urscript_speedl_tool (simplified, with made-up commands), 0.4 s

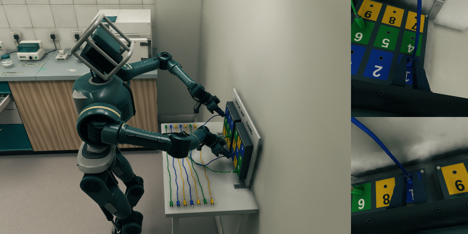R 286 955 1052, 70 71 5, -7 0 100, 12. L 272 830 1251, 70 71 5, -8 0 100, 12. Base. Camera 1016, 1 56 83, 100 -1 0

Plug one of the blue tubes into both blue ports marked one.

right: speedl(in_tool([-0.026, 0.001, 0.027, 0.00, -0.03, 0.00]), a=5)
right: rq_move(255)
left: speedl(in_tool([-0.016, 0.001, -0.007, -0.01, 0.00, 0.00]), a=5)
left: rq_move(254)
set_base([-0.001, 0.000, 0.000])
